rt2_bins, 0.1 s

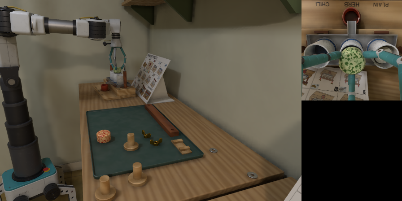R 645 -90 174, 0 0 -100, 67 74 0, 49, tips 0 -30 199, 27 16 199, -27 16 199. Base. Camera -89 -1382 426, 60 74 -32, 78 -63 1

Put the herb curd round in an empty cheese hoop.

0 128 128 128 128 128 128 204 128 128 128 128 128 128 128 128 128 128 128 128
